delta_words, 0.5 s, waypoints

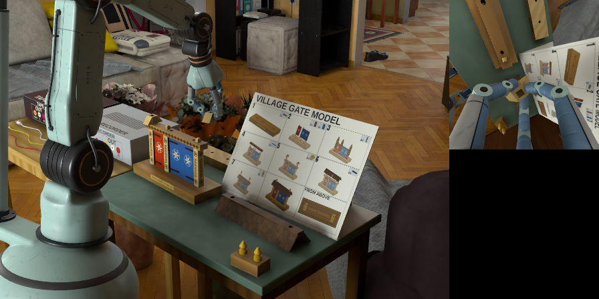R -38 548 1599, 17 96 21, 98 -16 -8, 19, tips 0 -20 146, 9 6 142, -18 11 146. Base. Camera 812, 0 38 92, 100 1 0

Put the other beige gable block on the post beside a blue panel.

R left 37 down 41 away 36 tipaway 3 cw 14 tipright 1 close 15t500507497i499499500m507490496 B500500500
